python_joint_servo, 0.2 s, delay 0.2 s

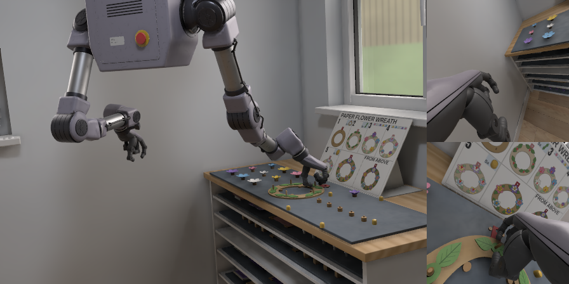R joints 19 2 45 -40 -46 77, 533 -364 17, 1 0 -100, 60 -80 1, 14, tips 15 26 109, 23 66 110, 5 43 74, -11 40 66, -27 37 59. L joints -31 1 126 -6 -58 11, 305 290 154, 0 0 -100, -99 -15 0, 33, tips 15 -14 111, 24 -79 112, 5 -44 74, -11 -40 66, -27 -38 59. Torso joints 654. Base. Camera -1310 -872 519, 88 45 -16, 44 -90 -7
right.servo_j([0.325, 0.030, 0.778, -0.690, -0.806, 1.344])
right.gripper.move(0.014)
right.move_thumb(0.015, 0.026, 0.109)
right.move_index(0.023, 0.066, 0.110)
right.move_middle(0.005, 0.043, 0.074)
right.move_ring(-0.011, 0.040, 0.066)
right.move_little(-0.027, 0.037, 0.059)
left.servo_j([-0.541, 0.020, 2.196, -0.098, -1.015, 0.189])
left.gripper.move(0.033)
left.move_thumb(0.015, -0.014, 0.111)
left.move_index(0.024, -0.079, 0.112)
left.move_middle(0.005, -0.044, 0.074)
left.move_ring(-0.011, -0.040, 0.066)
left.move_little(-0.027, -0.038, 0.059)
torso.move(0.654)
base.move(0.000, 0.000, 0.000)

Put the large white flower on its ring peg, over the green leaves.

right.servo_j([0.205, 0.023, 1.163, -0.561, -1.007, 1.108])
right.gripper.move(0.021)
right.move_thumb(0.015, 0.021, 0.109)
right.move_index(0.023, 0.072, 0.110)
right.move_ring(-0.011, 0.040, 0.065)
right.move_little(-0.027, 0.038, 0.059)
left.servo_j([-0.543, 0.020, 2.197, -0.098, -1.014, 0.189])
left.move_index(0.023, -0.079, 0.112)
left.move_middle(0.005, -0.044, 0.075)
